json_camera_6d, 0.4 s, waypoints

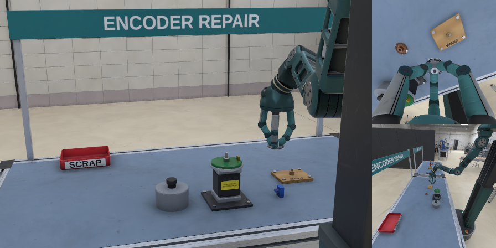R 252 50 1171, 1 97 26, 69 18 -70, 11, tips 0 -12 152, 13 7 151, -13 7 152. Base. Camera 476, -1 -97 -25
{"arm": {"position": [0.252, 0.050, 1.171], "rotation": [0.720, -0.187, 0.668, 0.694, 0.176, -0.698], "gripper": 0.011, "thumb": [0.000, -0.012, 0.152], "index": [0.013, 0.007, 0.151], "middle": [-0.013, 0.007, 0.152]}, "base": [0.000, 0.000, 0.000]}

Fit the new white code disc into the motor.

{"arm": {"position": [0.138, 0.026, 1.080], "rotation": [0.698, -0.187, 0.691, 0.716, 0.166, -0.678], "gripper": 0.000, "thumb": [0.000, 0.003, 0.144], "index": [-0.006, -0.003, 0.140], "middle": [0.007, -0.004, 0.140]}, "base": [0.000, 0.000, 0.000]}
